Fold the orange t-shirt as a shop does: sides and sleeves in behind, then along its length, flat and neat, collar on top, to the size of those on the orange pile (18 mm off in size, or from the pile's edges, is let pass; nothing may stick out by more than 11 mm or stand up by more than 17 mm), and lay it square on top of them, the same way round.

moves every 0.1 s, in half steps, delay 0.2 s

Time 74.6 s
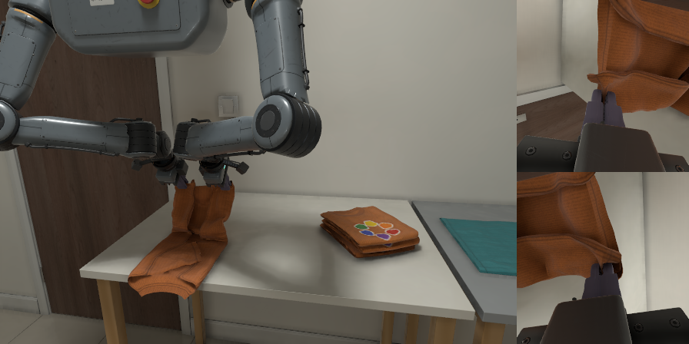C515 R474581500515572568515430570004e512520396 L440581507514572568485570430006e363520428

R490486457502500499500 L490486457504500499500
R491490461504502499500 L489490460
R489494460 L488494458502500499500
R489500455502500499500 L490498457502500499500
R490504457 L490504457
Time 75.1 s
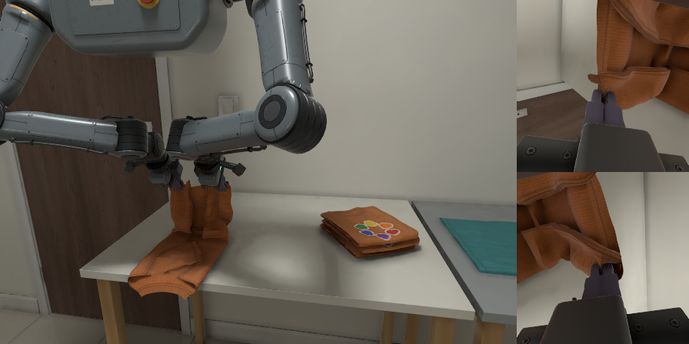C515 R472577489515570570515429569004e513515389 L438577496515570569485571431006e358515422

R491508459502500499500 L489510460503500501500
R489512460 L489512460
R489516461 L491516461
R492520463 L492520463
R492522463 L492524463
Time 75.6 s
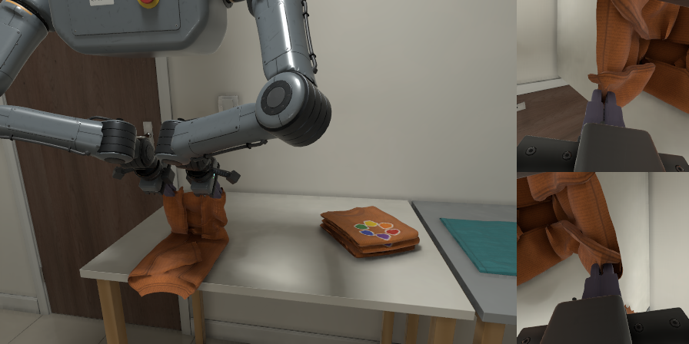C515 R469579478516569570515428568004e513512384 L435579485515569571485572432006e356512419

R492522465 L492522465
R495514478 L495514478
hold
R501500502
hold
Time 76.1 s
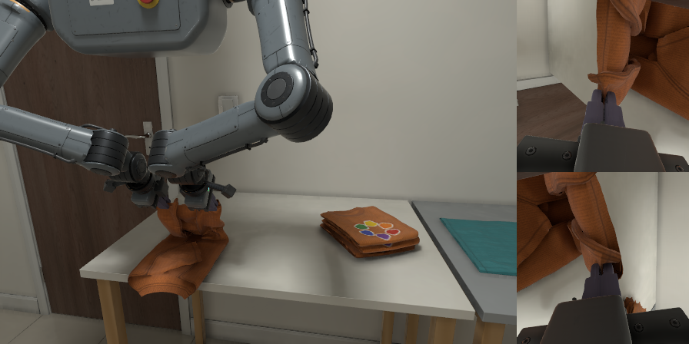C515 R467584469516569570515428568004e513509382 L433584476515569571485572432006e355510416

hold
hold
hold
R499502498 L499502498
R497512484498500501500 L497510484497500499500
R492520471 L494520470
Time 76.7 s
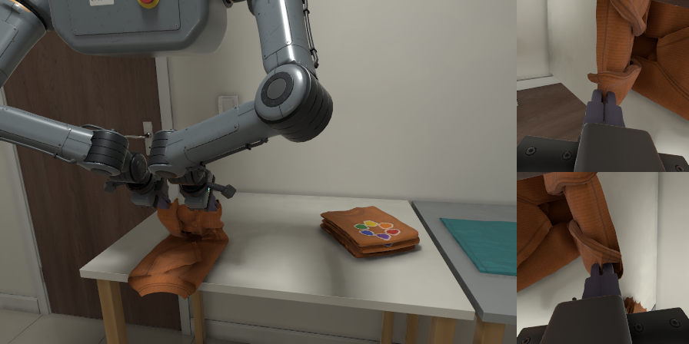C515 R467584469516569570515428568004e513509382 L433585476515569570485572432006e355510416

R491524465498500501500e501500497 L492526463498500501500e499500498
R492526465496500501500 L492526463496500501500
R493526466 L491524467496500501500
R491526465496500501500 L491524465496500501500
R490524463496500501500 L491526465496500501500
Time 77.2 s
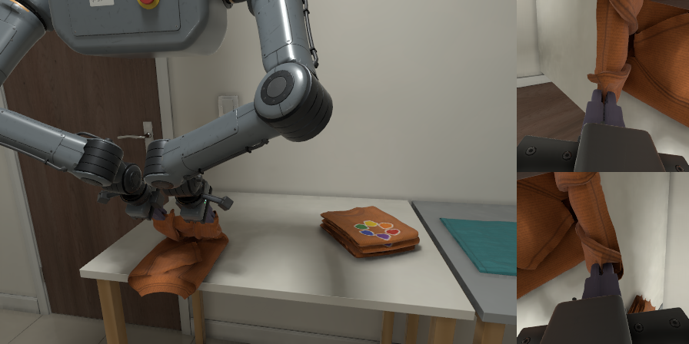C515 R465591460515571569515430570004e513509381 L431591467515571568485570430006e355509415

R492524465 L491526465
R492526465496500501500 L492526465498500501500
R491526465 L492524465496500501500
R491524465 L491524465496500501500
R491524465498500501500 L491524465
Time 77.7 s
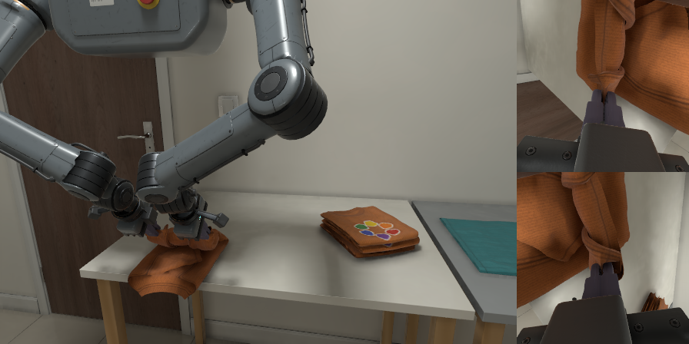C515 R463597451514573566516432572004e511508380 L429597458514573567484568429006e356508413

R490524463496500501500 L490524463496500501500
R492522463 L492522463
R492522463497500499500 L492522463
R492520465497500499500 L492520465498500501500
R496512480498500501500 L493512479
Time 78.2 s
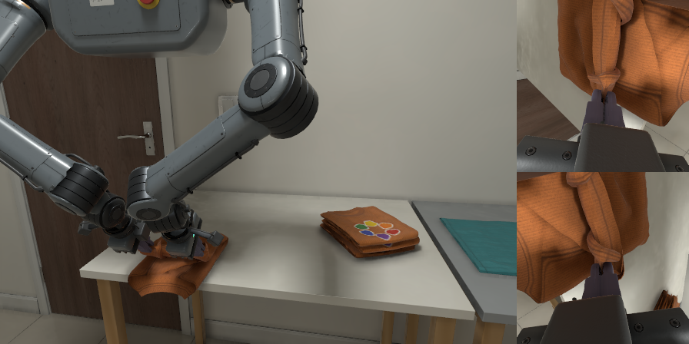C515 R461605440514575565516434573004e506507379 L427605447514575565484566427006e360507410

L498504494
R501500502
hold
hold
hold
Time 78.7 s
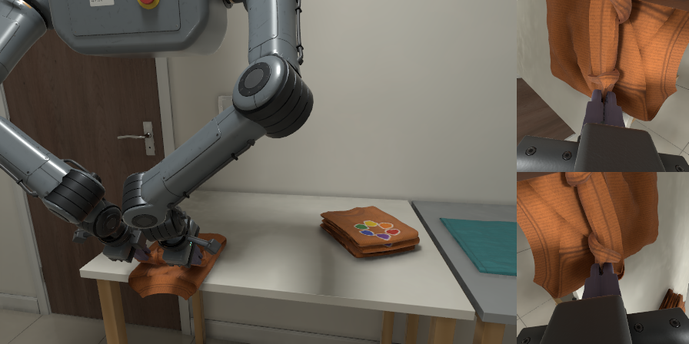C515 R460606437514575564516434574004e505507378 L426606444514575564484566426006e361507410

R501502496 L500502500
R499506492 L500506500
R497506491 L500506500
R497504492500500500510 L501504502500500500510
L501502504500500500507
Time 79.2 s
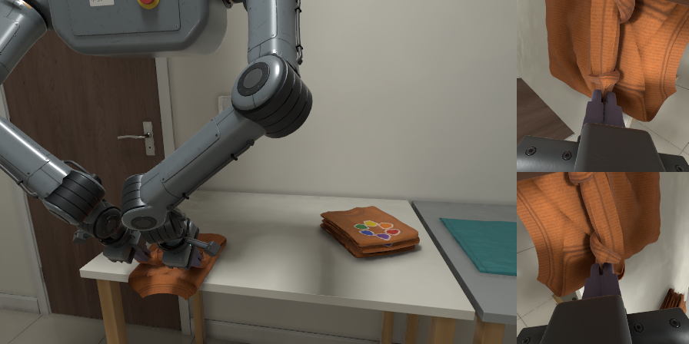C515 R460607436514575564516434574004e505507378 L426607444514575564484566426006e361507410

R501498502500500500517 L501498504500500500515
R500494506 L502494506
R501494508500500500524 L500494506500500500513
R502494506 L500494506
R503494508500500500507 L502494506500500500524
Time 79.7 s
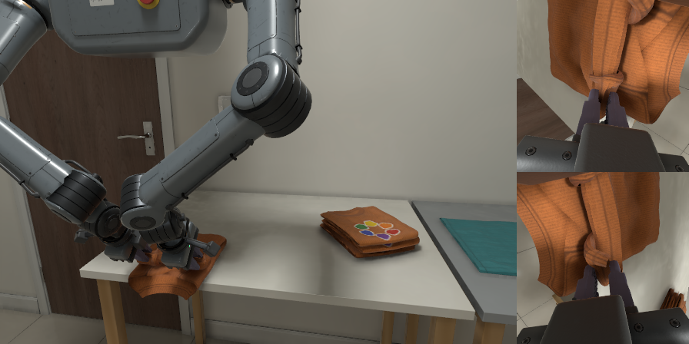C515 R460606436514575564516434574030e505507378 L426606446514575564484566426014e361507410

R503494508 L502494506
R502494506500500500508 L500494506500500500508
R502494506 L501494508
R502494506 L502494506
R500498500 L501498497
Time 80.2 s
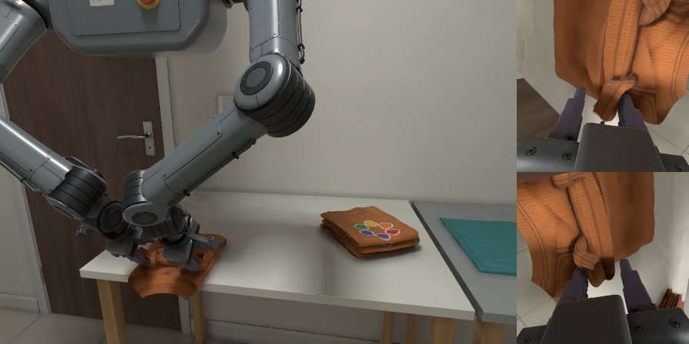C515 R460605438514575564516434574045e506506378 L427605447514575564484566426046e360507410

R498502494 L497502491
R497502491 L496502489
R497502492 L496502489
R497502492 L498504488
R497504492 L498504488
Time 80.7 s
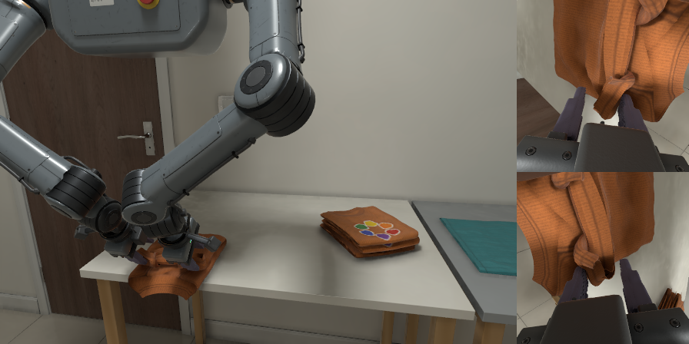C515 R460605437514575564516434574045e506506378 L426605445514575564484566426046e360506410

R499504490 L497502486
R499502492 L497502486
R499502492 L498502488
R497502492 L499502490
R498502494 L497502492
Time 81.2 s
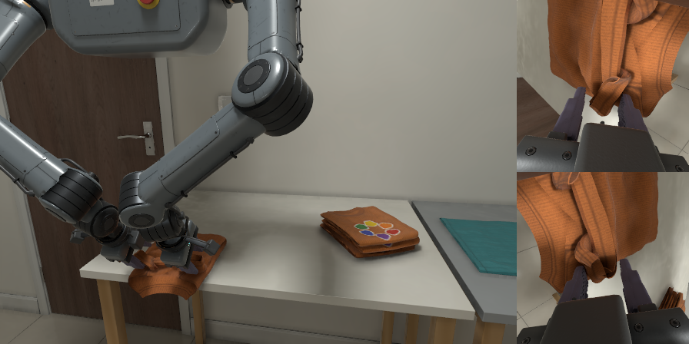C515 R460605435514575564516434574045e505506377 L426605442514575564484566427046e361506409

hold
hold
hold
hold
hold
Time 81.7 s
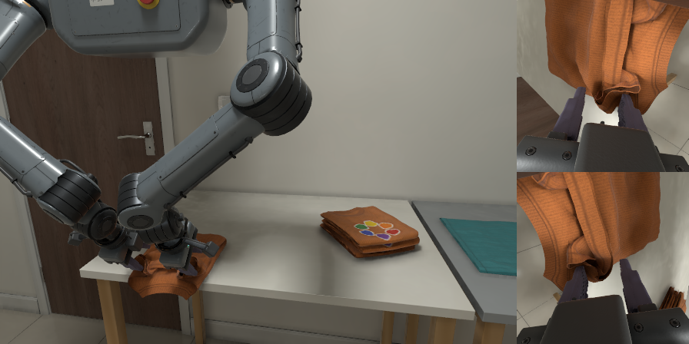C515 R460606434514575564516434574045e505506377 L425606441514575564484566426046e361506408

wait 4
R499498503487498504507 L501500502485500501507
R497498503473498509514 L501498504472502503514
R496498508468498511500 L504498505468504504500
R496500506466498513521 L505500503465502503521
R497502505466498513500 L505502503463502504500
R499506504466498511517 L505506503463502504504
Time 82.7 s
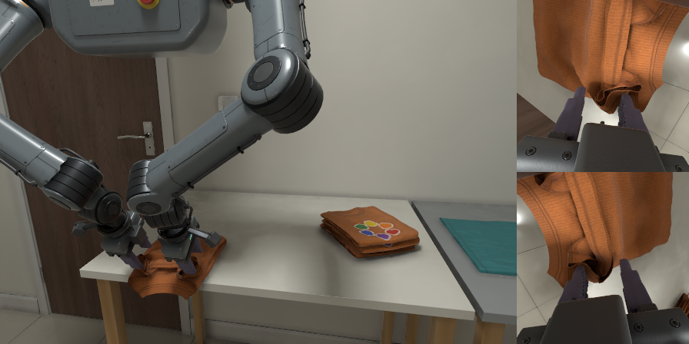C515 R459605435508587548519451585046e511505377 L426606442513587548481549415059e354504410

R497508505466498511500 L504508505463502504500
R497508505466498513500 L501508504464502506500
R499510504468500511500 L503510503466500505500
R499512503469500508500 L505512503468500506500
R497510499471500508500 L500508500471500508500
